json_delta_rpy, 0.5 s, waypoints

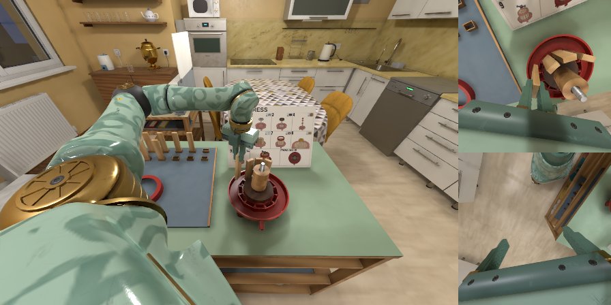R 390 -271 378, 0 0 -100, 0 100 0, 110. L 423 357 198, 0 0 -100, 31 -95 0, 11. Base. Head 50 40. Camera 133 65 563, 49 59 -64, 76 -64 0

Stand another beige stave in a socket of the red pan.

{"right": {"position": {"x": 0.0, "y": 0.1, "z": 0.0}}, "left": {"position": {"x": 3.2, "y": -9.4, "z": -7.0}, "rotation": {"roll": -0.1, "pitch": -0.1, "yaw": 0.0}, "grip": 0.00}, "base": {"forward": 0.1, "left": 0.0, "turn_left": 0.0}}
